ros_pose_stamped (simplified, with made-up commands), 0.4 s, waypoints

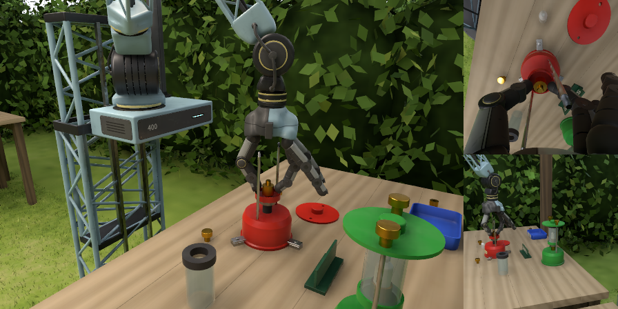R 564 -74 139, -1 1 -100, 92 40 0, 28, tips 0 -28 176, 30 115 164, 0 24 178, -30 116 164. Camera 876 -686 426, -53 79 -31, 83 56 0
pose: {position: {x: 0.5638, y: -0.0739, z: 0.1394}, orientation: {x: -0.550, y: -0.835, z: -0.001, w: 0.004}}
gripper: {position: 0.0281}
thumb: {thumb_x: 0.0000, thumb_y: -0.0278, thumb_z: 0.1758}
index: {index_x: 0.0303, index_y: 0.1153, index_z: 0.1642}
middle: {middle_x: 0.0000, middle_y: 0.0236, middle_z: 0.1781}
ring: {ring_x: -0.0303, ring_y: 0.1158, ring_z: 0.1642}

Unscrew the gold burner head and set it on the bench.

pose: {position: {x: 0.5639, y: -0.0734, z: 0.1397}, orientation: {x: -0.839, y: -0.545, z: 0.000, w: 0.003}}
gripper: {position: 0.0314}
thumb: {thumb_x: 0.0000, thumb_y: -0.0282, thumb_z: 0.1758}
index: {index_x: 0.0303, index_y: 0.1235, index_z: 0.1579}
middle: {middle_x: 0.0000, middle_y: 0.0258, middle_z: 0.1784}
ring: {ring_x: -0.0303, ring_y: 0.1232, ring_z: 0.1579}
